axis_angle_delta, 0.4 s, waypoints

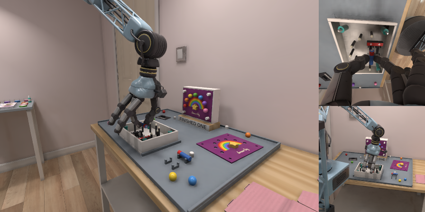R 683 -13 95, -9 15 -98, -97 -22 6, 9, tips 0 -18 176, 30 110 168, 0 14 178, -30 111 168. Camera 521 -548 280, 39 90 -22, 92 -40 -1

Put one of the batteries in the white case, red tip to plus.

position: -0.1 0.6 -0.5; rotation: 0.89 0.37 0.25 0.3; gripper: 0.0; thumb: 0.0 0.3 -0.2; index: 0.0 0.0 0.0; middle: 0.0 -0.5 -0.2; ring: 0.0 0.0 0.0
